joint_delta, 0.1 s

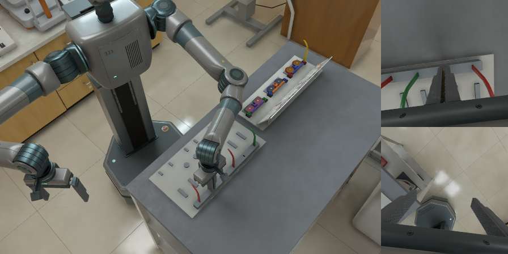R joints 112 73 -98 110 -79 101 -103, 503 -469 266, 0 1 -100, -64 -77 0, 128. L joints 76 9 -79 71 72 -93 70, 698 -2 58, 4 0 -100, 17 -99 0, 4. Torso joints 738. Base. Camera 1179 -359 1316, -50 30 -81, 59 80 -7

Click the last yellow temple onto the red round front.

L518514502536520481522496 B500500500
